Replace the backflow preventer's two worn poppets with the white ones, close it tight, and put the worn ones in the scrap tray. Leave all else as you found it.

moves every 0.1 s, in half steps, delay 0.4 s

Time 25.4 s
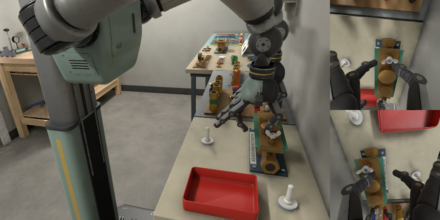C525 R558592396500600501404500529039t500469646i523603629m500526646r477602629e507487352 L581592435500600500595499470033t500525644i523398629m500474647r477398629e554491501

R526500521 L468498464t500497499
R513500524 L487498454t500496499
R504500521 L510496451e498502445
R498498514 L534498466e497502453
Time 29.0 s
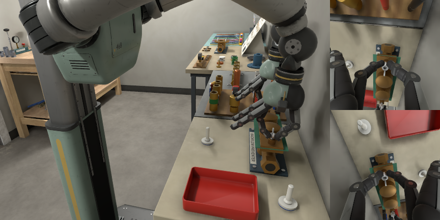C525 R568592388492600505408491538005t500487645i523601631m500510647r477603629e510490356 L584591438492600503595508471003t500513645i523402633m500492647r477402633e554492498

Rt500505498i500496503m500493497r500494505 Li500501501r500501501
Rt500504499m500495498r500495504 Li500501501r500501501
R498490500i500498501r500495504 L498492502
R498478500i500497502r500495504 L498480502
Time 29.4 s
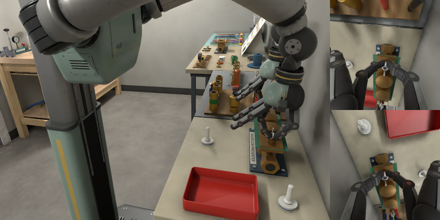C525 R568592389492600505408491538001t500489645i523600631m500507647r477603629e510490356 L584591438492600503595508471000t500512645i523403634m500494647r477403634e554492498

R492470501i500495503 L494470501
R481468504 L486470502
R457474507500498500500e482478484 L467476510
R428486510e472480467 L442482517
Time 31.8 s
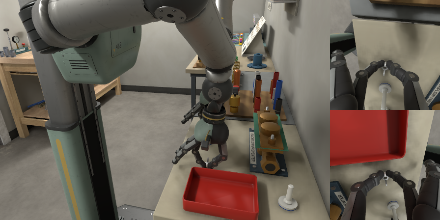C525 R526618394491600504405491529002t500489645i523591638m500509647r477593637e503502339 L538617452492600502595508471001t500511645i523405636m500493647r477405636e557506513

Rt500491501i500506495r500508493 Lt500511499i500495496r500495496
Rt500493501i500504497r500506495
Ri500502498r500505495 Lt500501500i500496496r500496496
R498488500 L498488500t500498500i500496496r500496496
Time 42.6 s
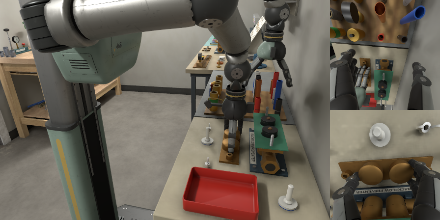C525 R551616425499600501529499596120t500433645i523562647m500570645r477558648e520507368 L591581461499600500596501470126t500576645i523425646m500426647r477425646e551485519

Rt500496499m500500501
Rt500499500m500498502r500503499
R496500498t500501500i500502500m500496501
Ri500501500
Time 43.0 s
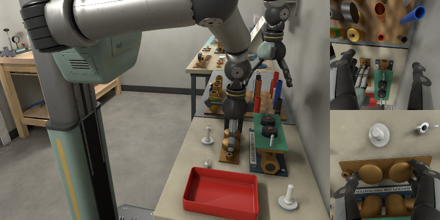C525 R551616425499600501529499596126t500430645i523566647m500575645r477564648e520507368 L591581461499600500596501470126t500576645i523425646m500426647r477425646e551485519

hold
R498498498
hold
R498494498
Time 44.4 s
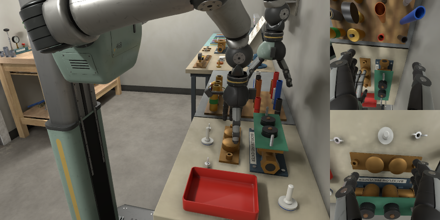C525 R552605424500600501513499599123t500428645i523570647m500570647r477570647e518499366 L591581461499600500596501470126t500576645i523425646m500426647r477425646e551485519

R511470473500466500500t500505500i500488500m500489500r500490500
R511472471500466500500t500506500i500488500m500489500r500490500
R512476469502466500500t500507500i500489500m500488500r500490500
R512478467500466500500t500508500i500489500m500488500r500489500
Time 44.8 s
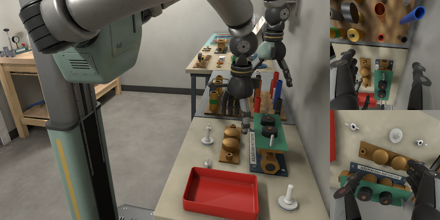C525 R553597420499600502487498599100t500440645i523557647m500557647r477558647e515491365 L591581461499600500596501470126t500576645i523425646m500426647r477425646e551485519

R512480467500466500500t500509500i500488500m500488500r500489500
R514482467500466500500t500510500i500488500m500488500r500489500 L496500496t500498500i500503500m500502500r500503500
R514484465500466500500t500510500i500495500m500495500r500489500 L490504479t500494500i500506500m500505500r500506500
R514486463500466500500t500510500i500495500m500495500r500495500e490484499 L485508456t500491500i500509500m500509500r500509500
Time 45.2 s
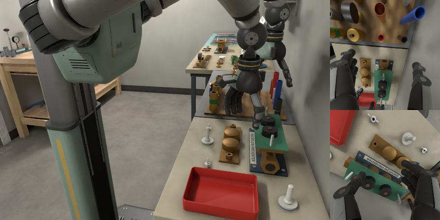C525 R556591414499600502461498592081t500445645i523544647m500544647r477546647e512486362 L591581461499600500596501470126t500576645i523425646m500426647r477425646e551485519

R515488461500464498500t500510500i500497500m500496500r500494500e490484499 L478512431t500490500i500510500m500510500r500510500
R512490463500466498500t500510500e494488499 L472514412t500490500i500510500m500511500r500510500
R514490463500466500500t500504500i500499500m500499500r500498500 L471518406502500502500t500492500i500511500m500511500r500511500
R515492461500466500500t500508498i500495499m500495499r500494499 L471520404t500493500i500511500m500511500r500511500
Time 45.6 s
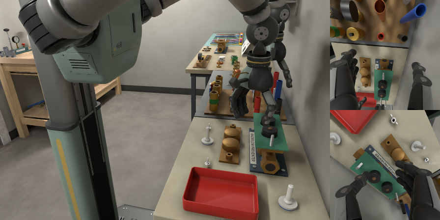C525 R560587407498600502439497579059t500455646i523531647m500532647r477534647e510483360 L591581459499600500596501471126t500574645i523429647m500428647r477429647e551485518

R514494463500466500500t500502500i500499500m500499500r500499500e499506494 L472518408t500494499i500512500m500511500r500512500
R514496465500466500500t500505500e501514488 L475516419t500494499i500512500m500511500r500512500
R514500467500466500500t500507499i500498500m500498500r500498499e505520489 L479512435t500493499i500512500m500511500r500512500
R511502471500470500500t500503500i500501500m500501500r500501500e505520491 L485508456t500492500i500511500m500511500r500511500
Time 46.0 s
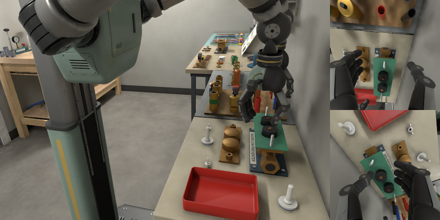C525 R564585399498600502420497560046t500465646i523529647m500528647r477529647e508479360 L586585441498600501596502470104t500563646i523441647m500441647r477441647e553488504

R506502483500482500500e505516495 L490504479t500491500i500505500m500505500r500505500
R500498496r500502500 Lt500490500i500504500m500505500r500504500
Lt500489500
Lt500501500i500501500m500501500r500501500
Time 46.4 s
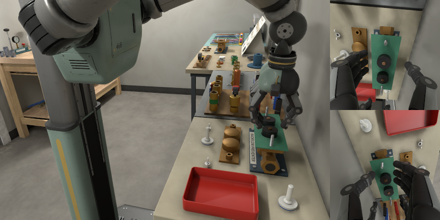C525 R567585391498600502407497537040t500469645i523527647m500527647r477527647e507481357 L580589423497600501595503470084t500556645i523455647m500454647r477455647e552492487

Lt500498500i500504500m500503500r500504500
Lt500499500i500501500m500501500r500501500
Lt500496500
Lt500496500
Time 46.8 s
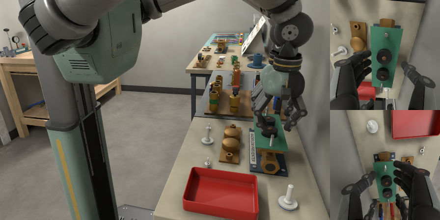C525 R568585388498600502404497529039t500471645i523528647m500527647r477528647e507483356 L579590420498600501596503470068t500546645i523461647m500461647r477461647e552493485

R498498504 L498498504t500495500
Lt500498500i500501500m500501500r500501500
R498498504 L498498504t500496500i500502500m500502500r500502500
Lt500498500i500499500m500500499r500499500
Li500499500m500499500r500499500
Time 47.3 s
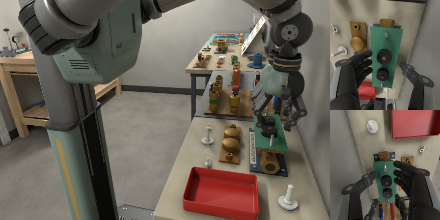C525 R568585389498600502404497529039t500471645i523528647m500528647r477528647e507483356 L579590420498600501595503470064t500543645i523463647m500462647r477463647e552493485

Lm500499500
L498506502
L496518502
L496528502
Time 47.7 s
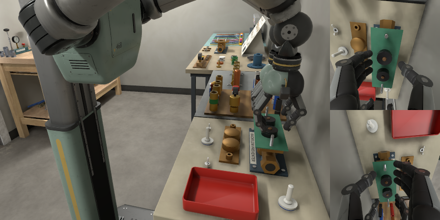C525 R568585389498600502404497529039t500471645i523528647m500528647r477528647e507483356 L579590421498600501595503470059t500540645i523463647m500463646r477463647e552493485

L498530502
L498524502t500497500i500504500m500504500r500504500
L496514502t500493500i500507500m500507500r500507500
L496508502t500490500i500510500m500510500r500510500
Lt500488500i500512500m500511500r500512500
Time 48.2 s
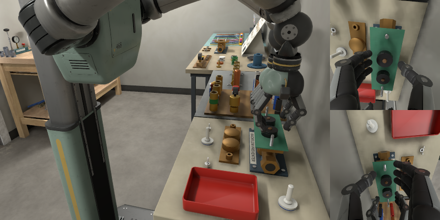C525 R568585389498600502404497529039t500471645i523528647m500528647r477528647e507483356 L579593421497600501595503470060t500540645i523462647m500462647r477462647e553495485

Lt500494500i500503500m500503500r500503500
Lt500495499i500502500m500503500r500502500
Lt500494498i500502499m500504499r500502499
Lt500492498m500506499
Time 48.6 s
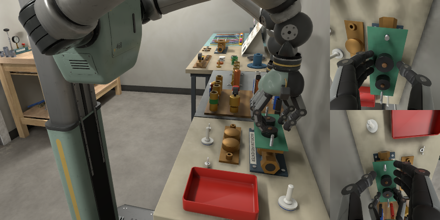C525 R568585389498600502404497529039t500471645i523528647m500528647r477528647e507483356 L579598421497600501595503470050t500535645i523468647m500467647r477468647e553497485

Lt500493498i500503499r500503499
Lt500492498i500504499m500508498r500504499
Li500503500m500509498r500503500
L498486502
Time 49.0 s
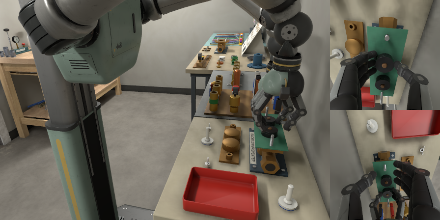C525 R568585389498600502404497529039t500471645i523528647m500528647r477528647e507483356 L579598421498600501595503470041t500529645i523473647m500471647r477473647e553498485

L498466502i500502500m500510498r500502500
L498446504
L499436506
L507442527
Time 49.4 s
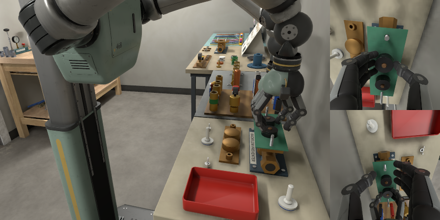C525 R568585389498600502404497529039t500471645i523528647m500528647r477528647e507483356 L579598421498600501595503470039t500527644i523477645m500470647r477477645e553498485

L517456558e499470544
L520484571500498502500e502482551
L515518560e508506539
L508544537e512526519
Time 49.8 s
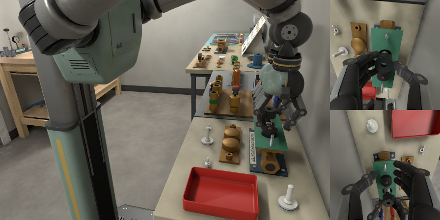C525 R568585389498600502404497529039t500471645i523528647m500528647r477528647e507483356 L579588421498600501595502470039t500527644i523479646m500471647r477479646e552492486

L501550512
L498544500
L498534500
L496522502t500496499m500505499
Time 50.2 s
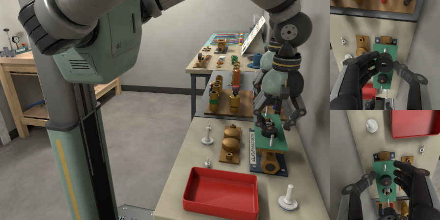C525 R568585389498600502404497529039t500471645i523528647m500528647r477528647e507483356 L583584434497600501596503471039t500527644i523479646m500471647r477479646e552488497

L498510502t500501500m500501500
Li500499500m500499500r500499500
Lt500501500
Lt500501500i500498500m500499500r500498500
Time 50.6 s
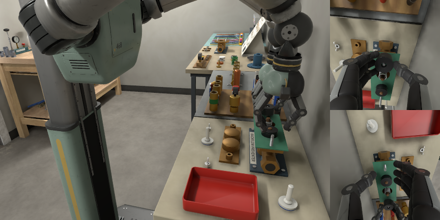C525 R569585389498600502404497529039t500471645i523528647m500528647r477528647e507483356 L584594435497600501596503471039t500527644i523479646m500471647r477479646e554494498

Lt500501500i500498500m500499500r500498500
Lt500505500i500494500m500495500r500494500
Lt500509500i500488501m500492500r500488501
Lt500510501i500487501m500492500r500487501
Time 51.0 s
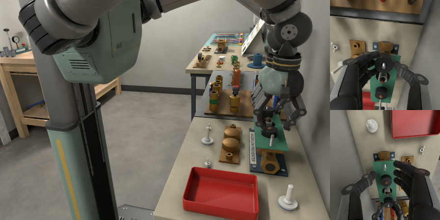C525 R568585389498600502404497529039t500471645i523528647m500528647r477528647e507482356 L584596435497600501596503471042t500529645i523478646m500469647r477478646e555495497

Li500489501r500489501
Lt500505500m500499499
Lt500502500
R501500510 L496486500
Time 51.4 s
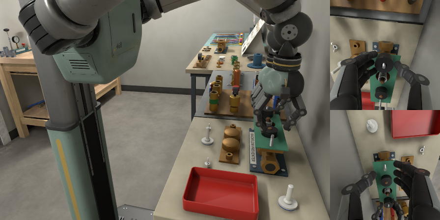C525 R568585389498600502404497529039t500471645i523528647m500528647r477528647e507482356 L584596435497600501596503471049t500532645i523473646m500465647r477473646e555495497

R507502527 L496466500
R513504548 L500454514
R516504566 L508452537
R521506579 L513460560500500498500t500496500i500504500m500503500r500504500
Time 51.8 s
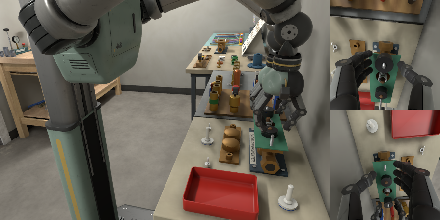C525 R568585389498600502404497529039t500471645i523528647m500528647r477528647e507482356 L584596435497600501596503471060t500539645i523463647m500461647r477463647e555495497

R524508585 L517476577498502498500t500493500i500507500m500507500r500507500
R523508581 L518490575t500490500i500510500m500510501r500510500
R521506575 L513496560500500500500t500488500i500512500m500512501r500512500
R517504560 L506498535t500488500i500511500m500512500r500511500
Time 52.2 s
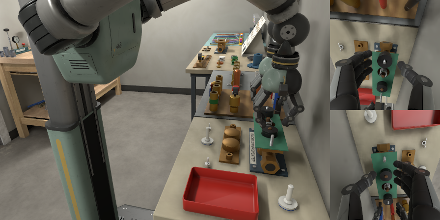C525 R571586398497600502404497529039t500471645i523528647m500528647r477528647e512484363 L585587438497600501596503471060t500539645i523462647m500462646r477462647e553490501

R511502542 L501498512t500496499i500502499m500502499r500502499
R503502523 Lt500493498i500504499m500503499r500504499
R499500508 Lt500498500i500503500m500503500r500503500
Lt500498500i500501500m500502500r500501500
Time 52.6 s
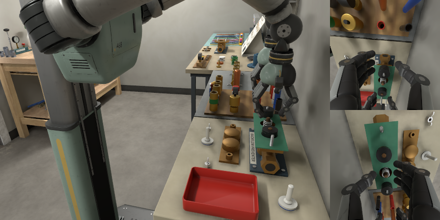C525 R577588416497600502404497529039t500471645i523528647m500528647r477528647e518489378 L589584454498600500596502470043t500531645i523471647m500470647r477471647e552488514

Lt500496500i500502500m500502500r500502500
Lt500499500i500501500m500502500r500501500
Lt500498500m500501500
Lt500501500
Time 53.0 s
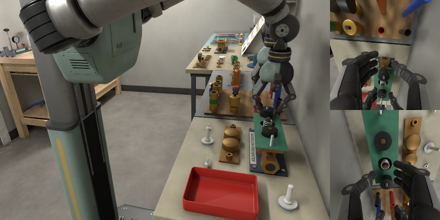C525 R579589423497600502404497529039t500471645i523528647m500528647r477528647e519491384 L590584455498600500596502470030t500524644i523477646m500476646r477477646e552488516

Lm500501500
L496498498
R496498496 L496498496
R497498494
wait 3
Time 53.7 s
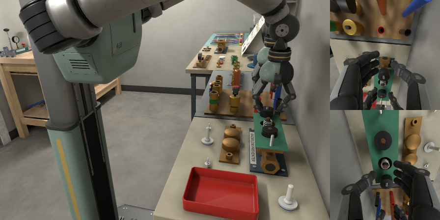C525 R579589423498600502404497529039t500471645i523528647m500528647r477528647e519491384 L590584455498600500596502471026t500523645i523479646m500479646r477479646e552488516

R496516498
R495532495
R496540496
R498536498t500502500i500498500m500498500r500498500
R496526500t500505500i500495500m500495500r500495500
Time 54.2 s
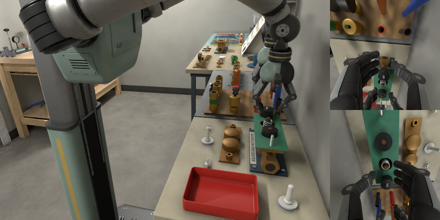C525 R579589422498600502404497529039t500471645i523528647m500528647r477528647e519490384 L590584455498600500596502471026t500523645i523479646m500479646r477479646e552488515

R496516500t500509500i500491500m500491500r500492500e502508504
R496508500500500498500t500511500i500489500m500489500r500489500
Rt500502500i500499500m500499500r500499500
Rt500506498i500497499m500497499r500497499
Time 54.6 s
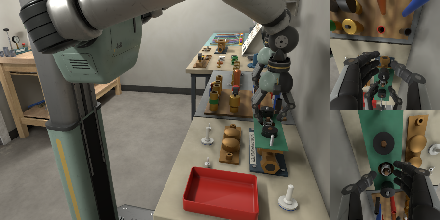C525 R579597422497600502404497529039t500471645i523528647m500527647r477528647e520495383 L590584455498600500596502471026t500523645i523479646m500479646r477479646e552488515

Rt500508497i500498499m500496498r500498499
Ri500496499r500496499
Rm500495499
R496498498t500502500i500499500m500495499r500499500
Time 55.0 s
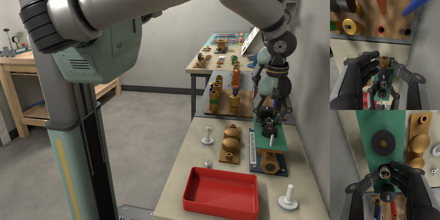C525 R579599422498600502404498529024t500478645i523519647m500520647r477519647e521496384 L589584455498600500596502471026t500523645i523479646m500479646r477479646e552488515

Rt500500501i500501500r500501500
R496494498
R498476500t500502500
R498454500t500504499
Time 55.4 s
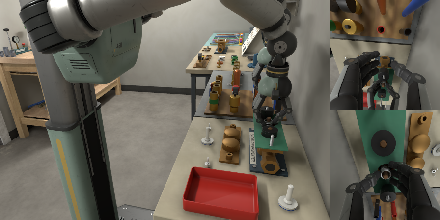C525 R579599422498600502404498529022t500481644i523517646m500521647r477517646e521496384 L590584455498600500596502471026t500523645i523479646m500479646r477479646e552488515

R496438500
R493434493 L495498495
R487440470 L490500481
R479452441 L487502460502500504500
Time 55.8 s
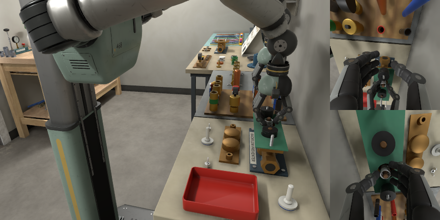C525 R579597422498600502404498529023t500479645i523518646m500520647r477518646e520495383 L590584455498600500596502471026t500523645i523479646m500479646r477479646e552488515

R472470414 L483504438503500508500e504504428
R467484400 L477506423503500508500
R464494397 L476508415503500508500
R466498408e469488436 L475508417503500510500
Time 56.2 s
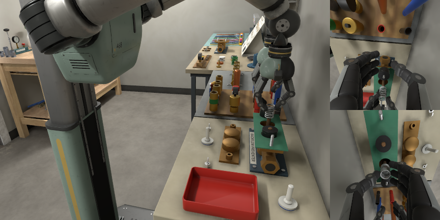C525 R578584419498600502404498529023t500480645i523518646m500520647r477518646e517487381 L589585454498600500596502471026t500523645i523479646m500479646r477479646e553488514

R474498429 L475506423503500508500
R480498449 L478506431503500508500
R487500474 L484506448501500506500
L488504466502500504500
